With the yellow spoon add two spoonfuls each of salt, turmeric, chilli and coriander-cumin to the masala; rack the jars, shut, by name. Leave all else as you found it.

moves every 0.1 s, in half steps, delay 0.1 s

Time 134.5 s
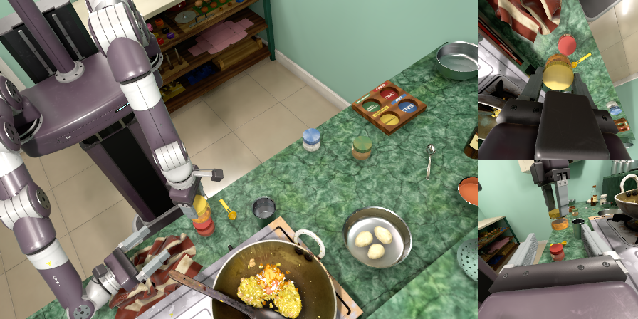C553 R403711351576500565565499424085e341656353 L438714379499600500516501599057e425597413

R394468502500514500500 L572526585501468498500
R397468501500512500500 L575524584501466498500
R403470502500512500500 L576526582501464498500
R424478502500510500500 L583530570501464498500
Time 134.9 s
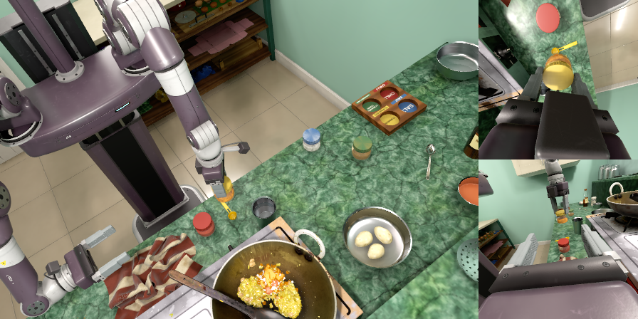C553 R383706350582500557557500418085e329647352 L451720395499600500494500600057e434599419

R449484502 L590532556501466498500
R476490503501500498500 L601534536501470498500
R494496503 L606538519501474498500
R500500504500500500500 L608538506501478498500
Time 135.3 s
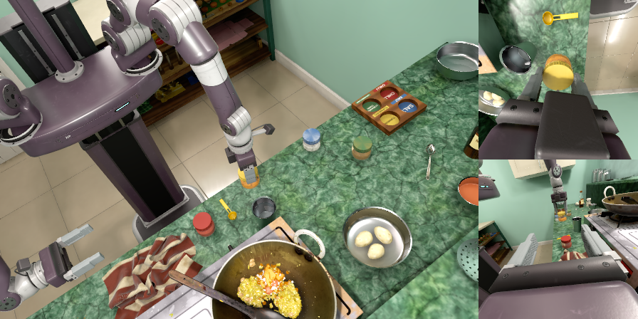C553 R371703350585500552552500415085e320643352 L473728408499600500467500594057e452609428

R501498503 L607538504499480497500
L608538502499482497500
L601542502499484497500
L571556500499488497500
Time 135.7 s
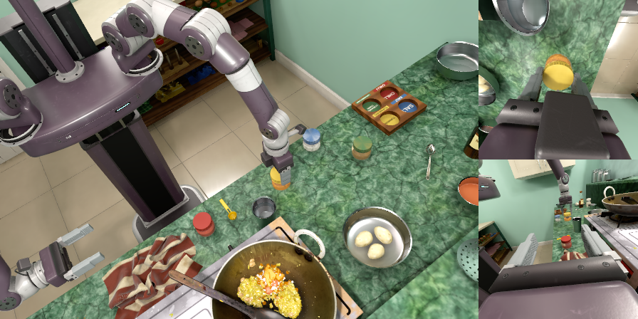C553 R371703350585500552552500415085e320643352 L497737409499600500454499589057e462626431

L539566499
L516554500499498497500
L503534499499500497521
L498514499
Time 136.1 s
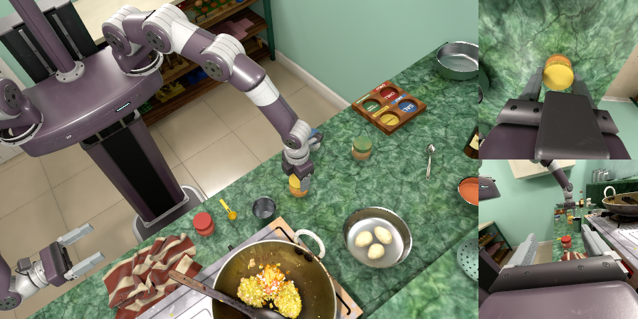C553 R371703350585500552552500415085e320643352 L505750409499600500450499587060e464640432

hold
hold
hold
hold
L499476502
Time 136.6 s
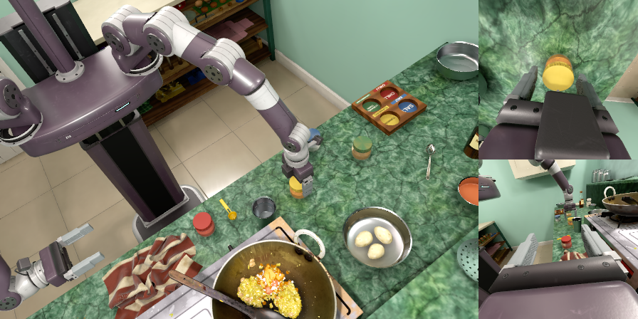C553 R371703350585500553553500415085e320643352 L504751409500600500451500587078e464641432

L499450502500498500500
L495422502500492500500
L483408498500488500500
L450428487499490502500
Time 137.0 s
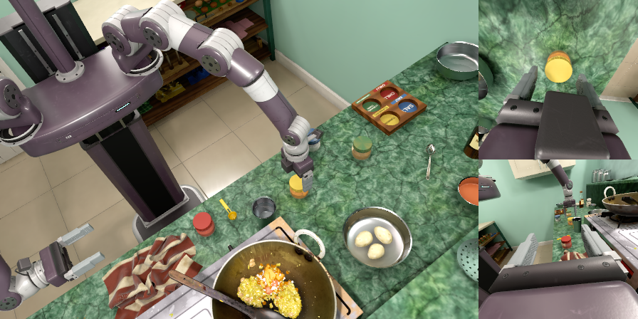C553 R371703350585500553553500415085e320643352 L504739409501600500447501585078e463626432

L416462475
L397484467502500501500
L392494464502504501500
L391500466499506502500
